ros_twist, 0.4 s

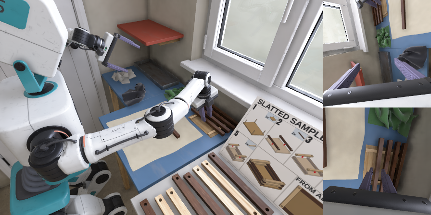R 705 -168 815, 29 0 -96, 96 1 29, 30. L 478 201 1047, 82 0 -57, -57 0 -82, 128. Base. Camera 147 -648 1452, 40 66 -63, 85 -52 -1

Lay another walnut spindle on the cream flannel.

right_twist: {linear: {x: 0.009, y: 0.001, z: -0.038}, angular: {x: 0.00, y: 0.00, z: 0.00}}
right_gripper: {position: 0.030}
left_twist: {linear: {x: 0.000, y: 0.000, z: 0.000}, angular: {x: 0.00, y: 0.00, z: 0.00}}
left_gripper: {position: 0.128}
cmd_vel: {linear: {x: 0.000, y: 0.000}, angular: {z: 0.000}}
